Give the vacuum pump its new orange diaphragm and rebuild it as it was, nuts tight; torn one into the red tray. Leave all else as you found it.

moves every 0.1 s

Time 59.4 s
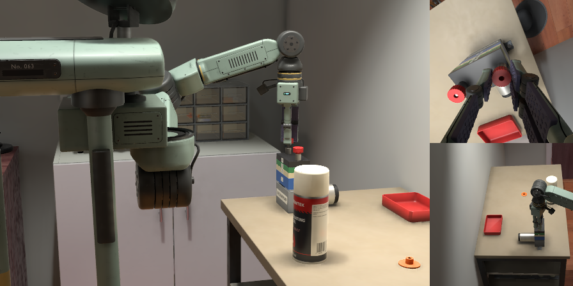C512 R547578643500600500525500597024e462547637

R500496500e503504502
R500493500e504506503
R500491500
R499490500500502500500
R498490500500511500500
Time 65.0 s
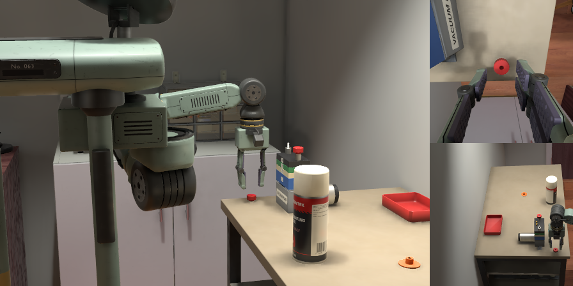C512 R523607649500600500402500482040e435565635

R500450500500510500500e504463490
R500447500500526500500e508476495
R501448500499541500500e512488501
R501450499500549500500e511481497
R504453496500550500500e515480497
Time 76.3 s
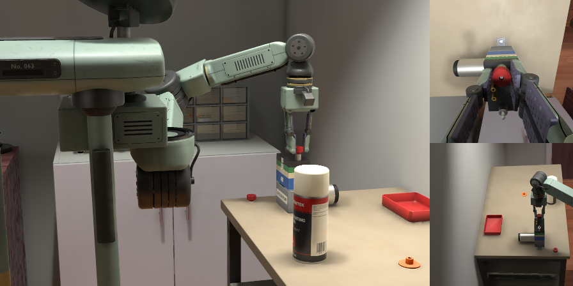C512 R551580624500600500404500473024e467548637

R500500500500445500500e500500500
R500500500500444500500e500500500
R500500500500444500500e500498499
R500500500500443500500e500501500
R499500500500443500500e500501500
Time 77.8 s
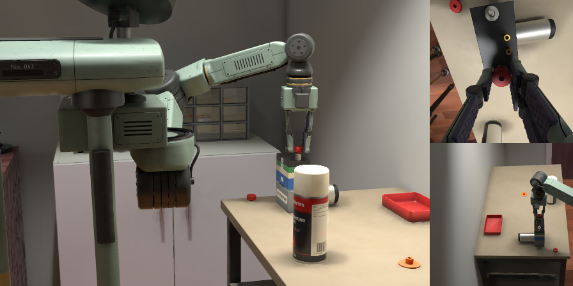C512 R551579624500600500599500516024e467547637

R500500499500443500500e501501501
R500500499500443500500e501500500
R500500499500448500500e501501500
R500500499500466500500
hold
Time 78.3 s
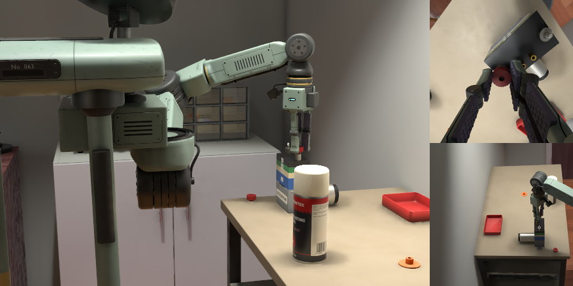C512 R551579624500600500549500587024e467547637

R500500500500498500500
hold
R500500500500502500510
R500500499500508500508
R500500500500517500500e501502501
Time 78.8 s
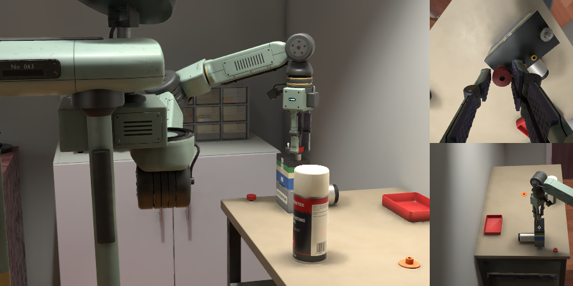C512 R551579624500600500554500584032e467548637

R500500500500533500500e501502501
R500500500500547500500
R500500500500555500500e503507503
R500500501500555500500e502503501
R500499501500555500500e500499500
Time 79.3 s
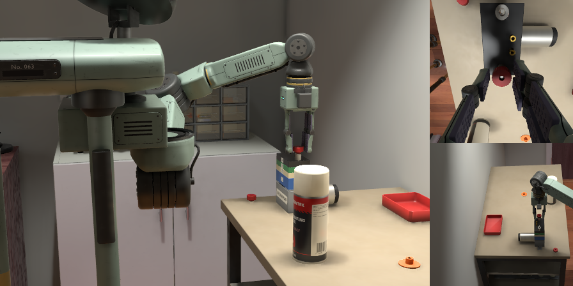C512 R551579624500600500599500512032e468550638

R500500500500556500500e499498499
R500500500500556500500e500500500
R500500500500556500500e499498499
R500500500500555500500e500500500
R500500500500555500500e500500500
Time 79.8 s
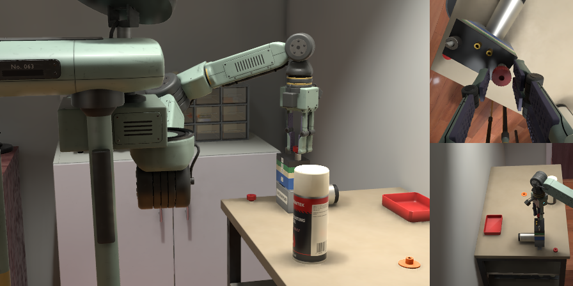C512 R551579624500600500563500422032e468550638

R500500500500556500500e502504502
R500500500500557500500e501501501
R500500500500557500500e500500500
R500500500500556500500e501500500
R501500500500555500500e499498499
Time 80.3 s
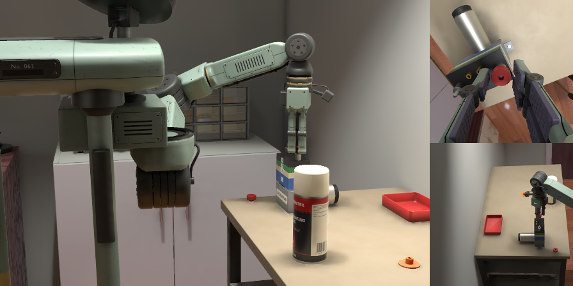C512 R551579624500600500467500406032e468550639

R501500500500555500500e500498499
R500500500500556500500e500499499
R500500500500556500500e499500500
R500500500500557500500e500501501
R500500500500555500500e499498499
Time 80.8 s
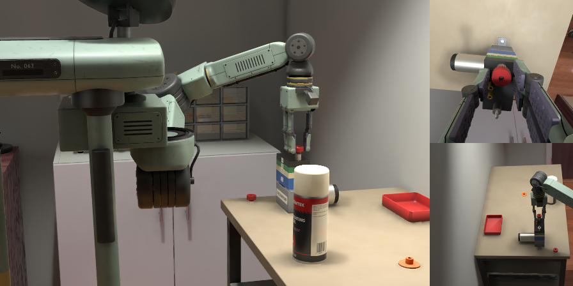C512 R551579624500600500402500479032e468550638

R500500500500555500500e501503501
R500500500500555500500e501501500
R500500500500556500500e501501501
R500500500500556500500e500499500
R500500500500556500500e499498499
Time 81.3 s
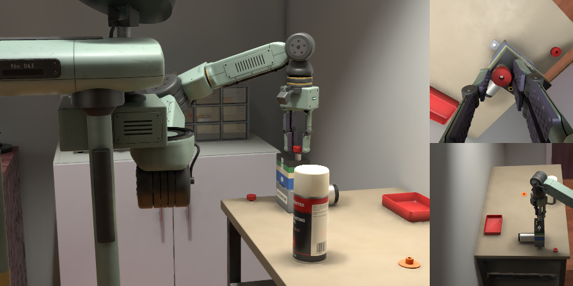C512 R551579624500600500430500571032e468550639

R500501500500555500500e501501500
R500500500500556500500
R500500500500553500500
R500500500500534500500
hold
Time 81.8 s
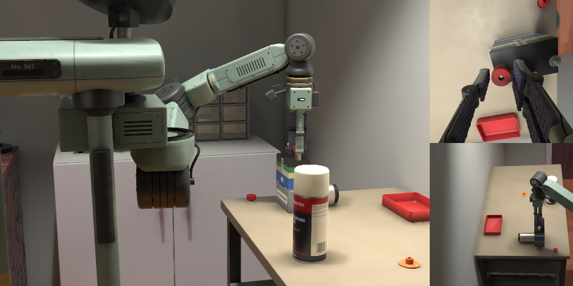C512 R551579624500600500503500600032e471556641

R500500499500502500500
hold
R500500500500499500468
R500500500500492500500e497494498
R500500500500482500500
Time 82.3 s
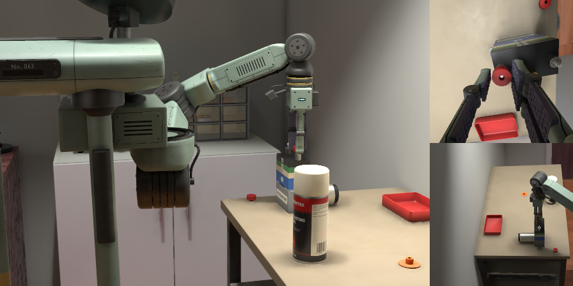C512 R551579624500600500495500600026e470555640

R500500500500467500500
R500500500500453500500
R500500500500446500500
R500499500500444501500e495487494
R500499500500445501500e499496498
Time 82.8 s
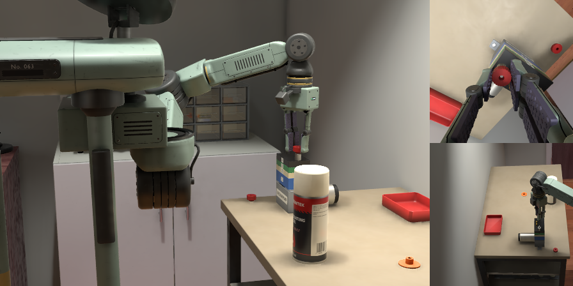C512 R551579624500600500421500561024e467548637

R500499499500443500500e501501501
R500499499500444500500e500500500
R500499499500444500500e500498499
R500499499500444500500e500500500
R500499499500443500500e500500500
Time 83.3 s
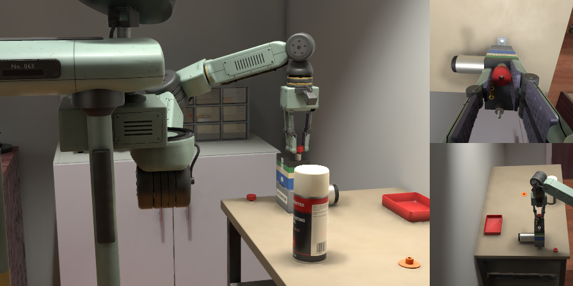C512 R551579625500600500406500465024e467548637

R500499499500444500500e500500500
R500499499500444500500e501500500
R500498499500445500500e500500500
R500498499500444500500e501500500
R500498499500444500500e500499500
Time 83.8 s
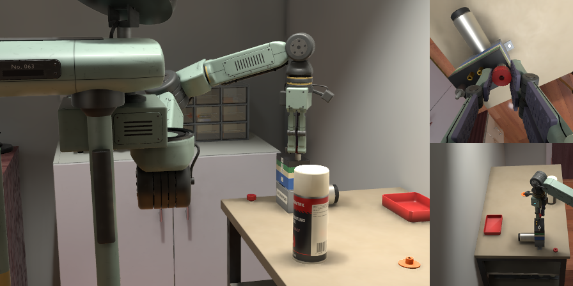C512 R551579624500600500480500402024e467548637

R500498499500444500500e500499500
R500498500500443500500e501501500
R500498500500443500500e501500500
R500498500500445500500e501500500
R500498500500445500500e500499500
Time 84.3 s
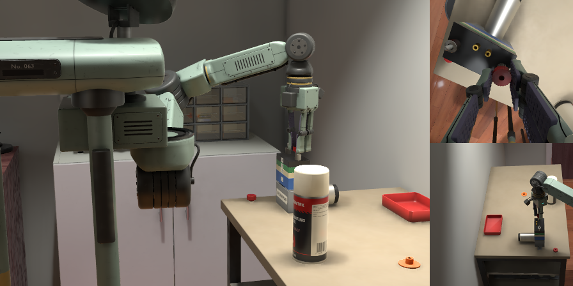C512 R551579624500600500573500432024e467548637

R500498500500444500500e500498499
R500497500500444500500e499497499
R500497500500444500500e501500500
R500497500500445500500e501500500
R500497500500445500500e501499499
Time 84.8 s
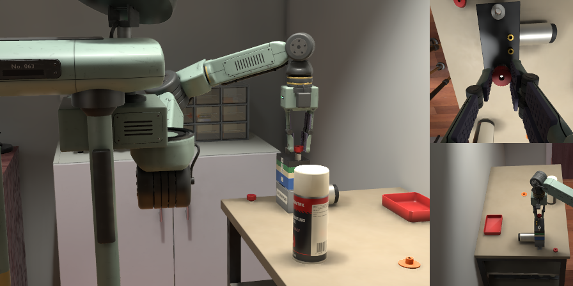C512 R551579624500600500597500525024e467548637

R500497500500444500500e500498499
R500497500500444500500e501498499
R500497500500449500500e501498499
R500497500500466500500
hold
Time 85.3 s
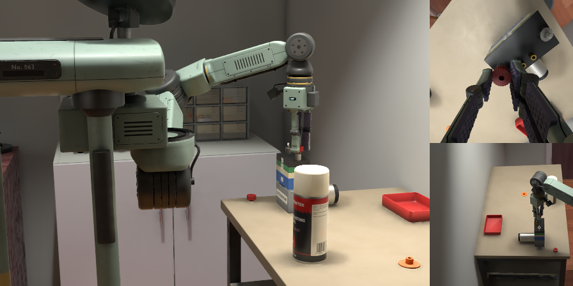C512 R551579624500600500549500587024e467547637

hold
hold
R499497500500508500510
R499497500500518500508e502501501
R500498500500533500500e502501501
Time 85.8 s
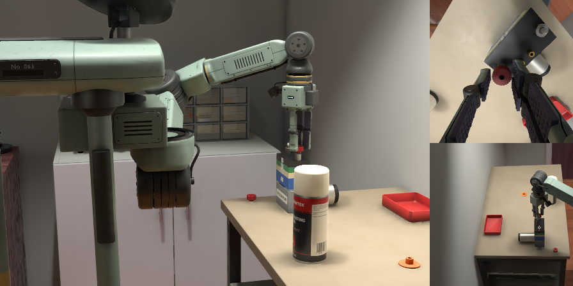C512 R551578624500600500563500578032e467547637

R500500500501547500500
R500501500500555500500e504509504
R500501500500555500500e503505502
R500501500500555500500e500498499
R500501500500556500500e500501500
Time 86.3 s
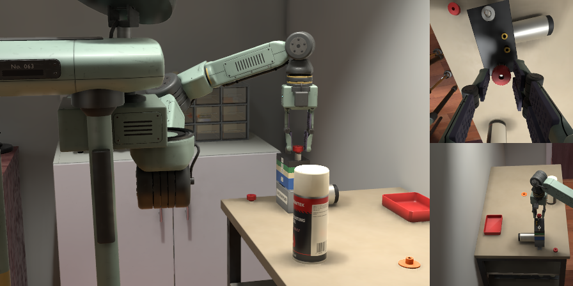C512 R551578624500600500600500490032e468550638

R500500500500555500500e500500500
R500500500500555500500e499499500
R500500500500555500500e500500500
R500500500500556500500e499499499
R500500500500557500500e500501500
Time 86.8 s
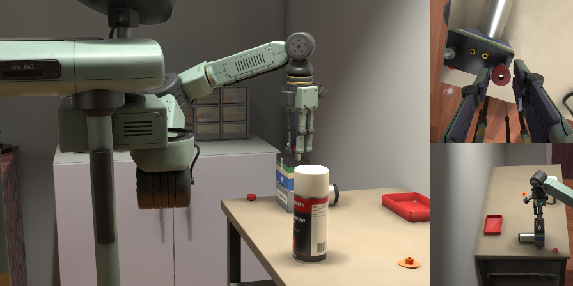C512 R551579624500600500545500411032e468550638

R500500500500556500500e499499500
R500500500500556500500e499499500
R500500500500555500500e500501501
R500500500500556500500e500502501
R501501500500555500500e501503501
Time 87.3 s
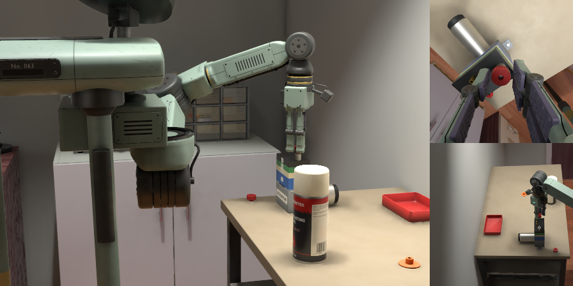C512 R551579624500600500448500414032e468550638

R500501500500555500500e499501500
R500500500500557500500e500501500
R500500500500555500500e499499500
R501500500500556500500e499498499
R500500500500556500500e500500500
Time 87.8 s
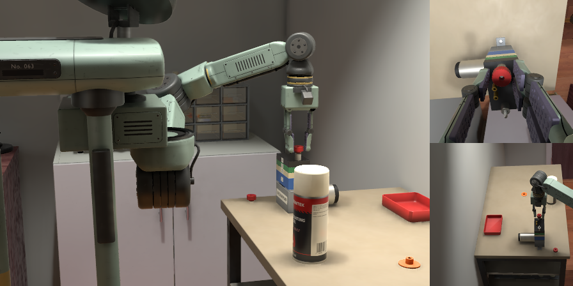C512 R551579624500600500400500499032e468550638

R500500500500556500500e499498499
R500500500500556500500e500500500
R500501500500556500500e500499500
R500500500500556500500e502502501
R500500500500555500500e501502501
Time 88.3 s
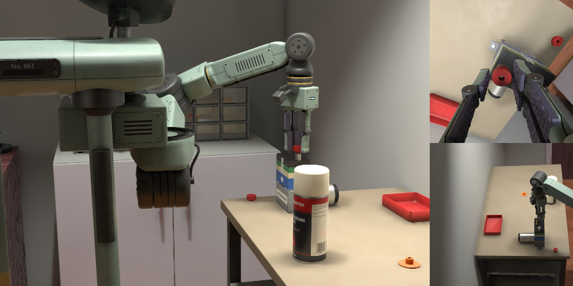C512 R551579624500600500446500584032e468550638

R500500500500556500500
R500500500500552500500e507515506
R500501500500533500500
hold
hold
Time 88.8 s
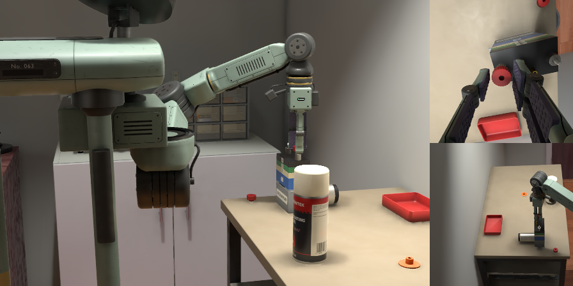C512 R551579624500600500503500600032e470555640

R500500500500500500500
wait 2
R500500499500492500468
R500500499500482501500
R499500500500466501500
R499499500500453500500e490479491
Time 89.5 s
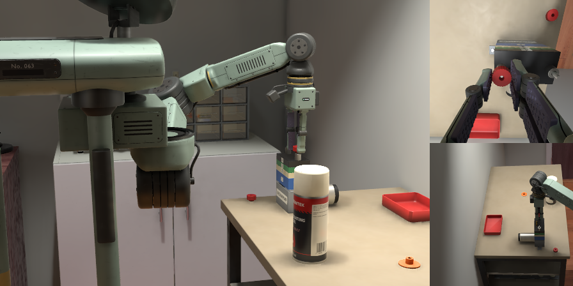C512 R551579624500600500468500595025e469552639

R499499500500446500500e491482492
R500499500500444500500e496491496
R500499499500444500500e500499500
R500499499500444500500e500500500
R500499499500445500500e500501500
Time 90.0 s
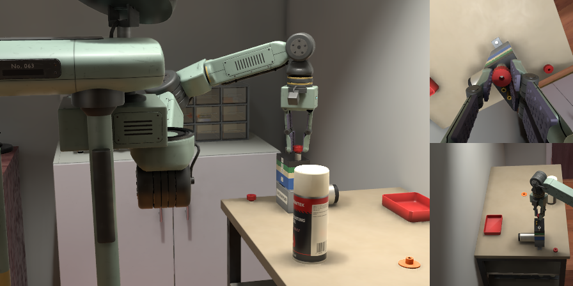C512 R551579624500600500403500523024e467548637

R500499500500444500500e500500500
R500498500500445500500e500499500
R500498499500445500500e500500500
R500498499500443500500e500500500
R500498499500444500500e500499499
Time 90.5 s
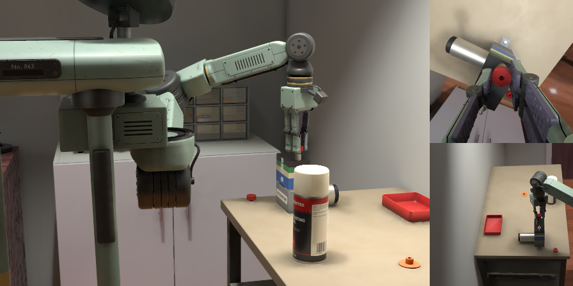C512 R551579625500600500428500430024e467548637

R500498499500444500500e500499500
R500498499500444500500e500499500
R500498499500444500500e500498499
R500498499500443500500e501500500
R500498499500443500500e500500500
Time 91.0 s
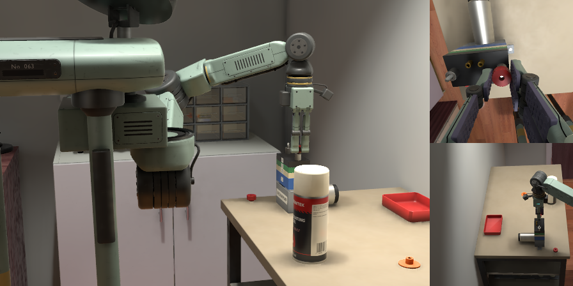C512 R551579624500600500522500403024e467548637

R500498499500444500500e501500500
R500497499500445500500e500499499
R500497499500445500500e500498499
R500497499500445500500e501500500
R500499500500445500500e501500500
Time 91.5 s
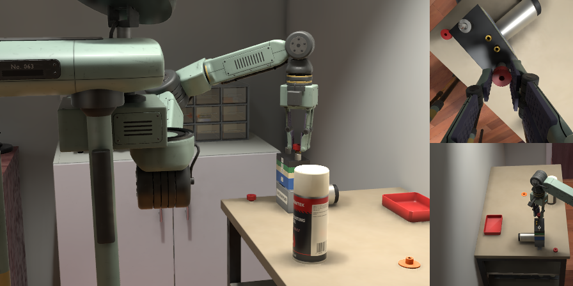C512 R551578624500600500594500467024e467547637

R500501500500445500500e500501501
R500500500500445500500e500500500
R500500500500444500500e500500500
R500500500500445500500e501501500
R500499500500443500500e501500500
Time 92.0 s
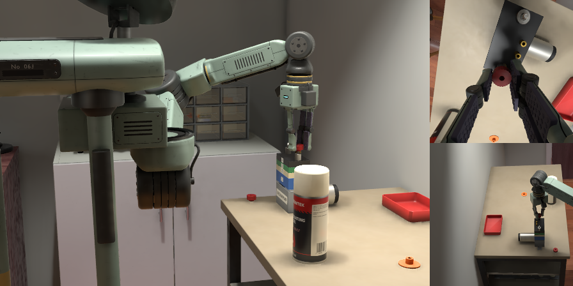C512 R551578624500600500578500562024e467548637

R500499500500447500500e502502501
R500499500500467500500
R500500500500487500500e501502501
hold
hold
